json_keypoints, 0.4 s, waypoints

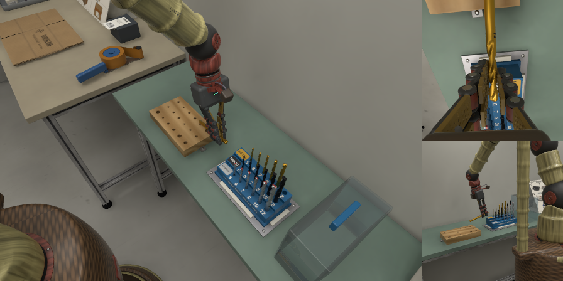R 583 189 977, 6 -24 -97, 98 19 2, 10. Camera 360 -275 1576, 25 58 -77, 92 -40 -1
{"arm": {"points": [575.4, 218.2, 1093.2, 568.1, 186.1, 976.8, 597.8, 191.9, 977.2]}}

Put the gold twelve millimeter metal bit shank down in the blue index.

{"arm": {"points": [511.7, 324.6, 1117.5, 531.8, 244.9, 1029.6, 550.9, 250.9, 1030.7]}}
